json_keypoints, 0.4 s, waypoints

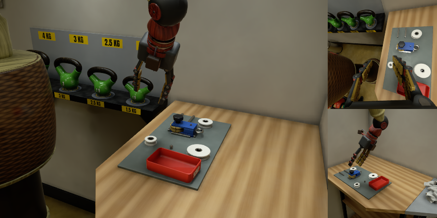R 277 -432 1036, 32 42 -85, 40 -87 -28, 68. Base. Camera -324 -907 1303, 75 53 -39, 59 -81 2
{"arm": {"points": [238.7, -482.1, 1138.0, 259.4, -393.5, 1048.3, 294.4, -469.9, 1023.7]}, "base": [0.0, 0.0, 0.000]}

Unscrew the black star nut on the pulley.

{"arm": {"points": [356.1, -462.4, 1119.4, 336.5, -401.1, 1009.1, 388.3, -470.3, 996.1]}, "base": [0.1, 0.0, 0.000]}
